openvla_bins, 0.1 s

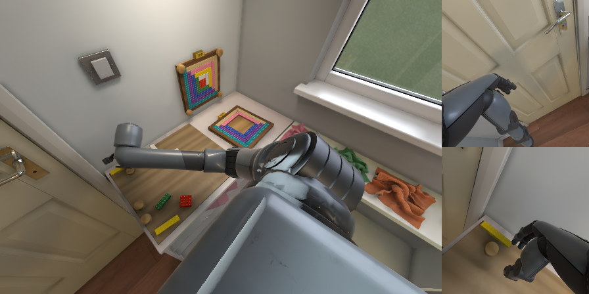R -361 48 693, 4 65 76, -72 -51 47, 49, tips 17 14 124, 26 79 125, 6 79 124, -13 40 67. L -643 374 215, 0 63 78, 77 50 -40, 96, tips 17 13 122, 29 -106 123, 6 -107 125, -18 -107 121. Base. Head -50 51. Camera 639, 0 -63 -78

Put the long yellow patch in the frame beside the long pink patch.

113 134 125 130 127 129 130 128 128 128 128 128 128 128 128 128 128 128 128 128 128 128 128 128 128 255 128 128 128 128 128 128 128 128 128 128 128 128 128 128 128 128 128
